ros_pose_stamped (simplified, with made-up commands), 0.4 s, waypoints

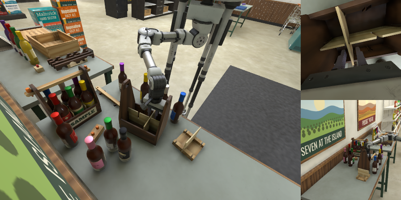R 757 -144 94, -1 0 -100, -20 -98 0, 30. Base. Camera 1233 -78 667, -71 -13 -69, -26 96 9
pose: {position: {x: 0.7570, y: -0.1445, z: 0.0941}, orientation: {x: 0.995, y: -0.101, z: -0.003, w: 0.001}}
gripper: {position: 0.0301}
base: {forward: 0.0000, left: 0.0000, turn_left: 0.000}

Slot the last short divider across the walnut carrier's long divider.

pose: {position: {x: 0.7556, y: -0.1441, z: 0.1102}, orientation: {x: 0.995, y: -0.101, z: 0.002, w: 0.004}}
